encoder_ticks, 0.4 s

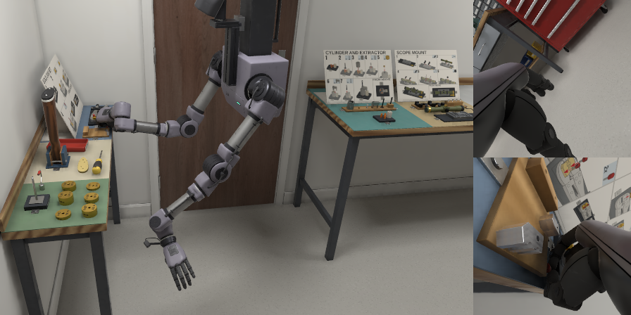R joints 27 -1 79 -55 -80 19, 565 -414 784, -23 -60 -77, 83 -53 17, 0, tips 15 40 108, 21 53 109, 5 44 67, -11 40 60, -27 38 54. L joints 32 3 25 127 76 -77, 449 371 451, -22 27 -94, -7 -96 -26, 96, tips 15 12 123, 26 -105 124, 5 -106 125, -16 -106 122, -40 -102 103. Torso joints 295. Base. Camera 801 1539 1655, -39 -79 -47, -91 41 6
2353,2034,2942,1419,1133,2268,0,15,40,108,21,53,109,5,44,67,-11,40,60,-27,38,54,2417,2081,2337,3498,2915,1173,96,15,12,123,26,-105,124,5,-106,125,-16,-106,122,-40,-102,103,295,0,0,2048

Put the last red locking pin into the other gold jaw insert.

2362,2034,2962,1422,1116,2243,0,16,43,107,21,51,108,5,43,68,-11,41,59,-27,38,55,2414,2081,2342,3499,2917,1171,96,15,12,123,26,-105,124,5,-106,125,-16,-106,122,-40,-102,103,295,0,0,2048
